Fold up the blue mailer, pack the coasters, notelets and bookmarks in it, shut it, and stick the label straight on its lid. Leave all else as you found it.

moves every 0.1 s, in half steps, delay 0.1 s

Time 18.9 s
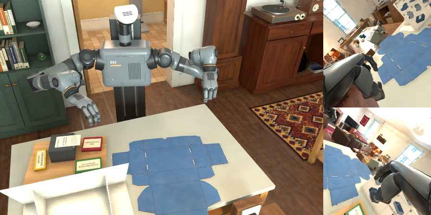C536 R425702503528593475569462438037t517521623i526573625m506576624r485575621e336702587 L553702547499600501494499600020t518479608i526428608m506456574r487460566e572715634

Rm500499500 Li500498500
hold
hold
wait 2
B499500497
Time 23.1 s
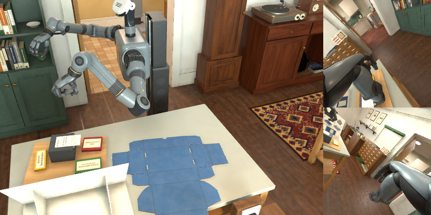C536 R313702669482593467454463420039t517519623i526575624m506575624r485575621e379702775 L383703553501600501596499526026t517483608i527424609m506456575r487460567e473715553

B471500504
B464500504
B458500503
B452500504
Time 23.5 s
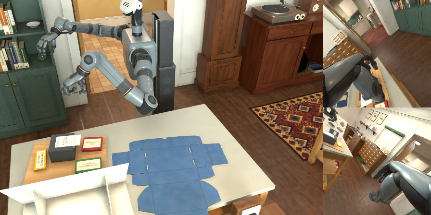C536 R327702673481593467454462420039t517519623i526575624m506575624r485575621e394702779 L396702557501600501597499526026t517483608i527424609m506456575r487460567e488715557

B446500504
B442500503
B438500502
B434499502
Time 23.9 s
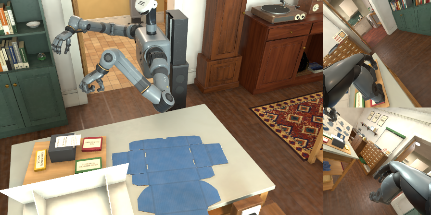C536 R351702679481593467454462420039t517519623i526575624m506575624r485575621e418702785 L420702563500600501597499526026t517483608i527424609m506456575r487460567e512715563

B432499503
B431499502
B430499500
B429499499
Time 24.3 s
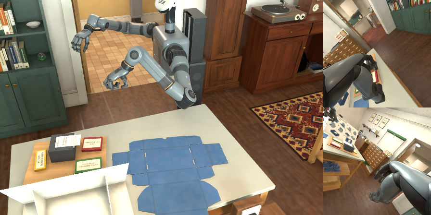C536 R380702687481593467454462420039t517519623i526575624m506575624r485575621e447702793 L450702571500600501596499527026t517483608i527424609m506456575r487460567e543715572

B430500499
B433500498
B435500499
B438500500
